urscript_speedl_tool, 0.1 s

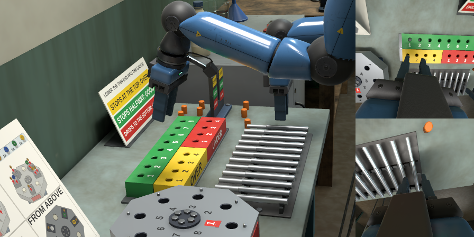R 239 614 1513, 0 100 0, 31 0 95, 34. L -71 484 1247, -24 96 12, 45 0 89, 28. Base. Camera 681, -3 37 93, 100 8 0

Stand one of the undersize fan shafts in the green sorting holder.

speedl(in_tool([0.001, 0.000, 0.012, 0.00, 0.00, 0.00]), a=5) # right
rq_move(161) # right
speedl(in_tool([0.000, 0.000, 0.000, 0.00, 0.00, 0.00]), a=5) # left
rq_move(178) # left
set_base([0.000, 0.000, 0.00])
